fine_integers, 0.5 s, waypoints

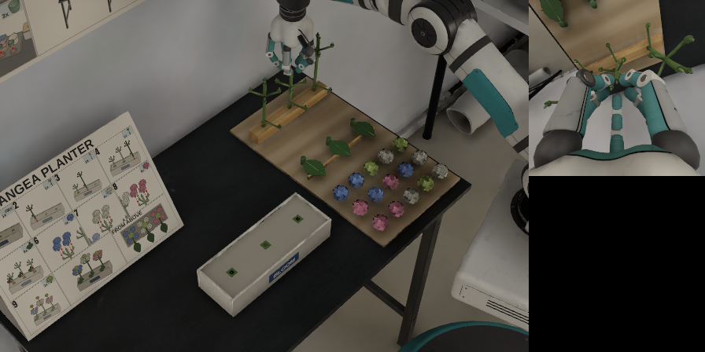R 731 -224 186, 0 0 -100, 100 -6 0, 25, tips 0 -21 147, 19 -7 147, 12 17 147, -12 17 147, -19 -7 147. Base. Camera 37 1121 1545, 32 -56 -76, -87 -49 0
73143,-22365,18647,-22891,-21509,90,2504,0,-2051,14658,1925,-654,14659,1184,1678,14659,-1184,1676,14659,-1924,-653,14658,0,0,0

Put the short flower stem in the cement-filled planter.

73239,-22451,14885,-22899,-21516,-28,2531,0,-2036,14652,1911,-658,14661,1214,1723,14647,-1214,1723,14647,-1911,-658,14661,1,-7,0
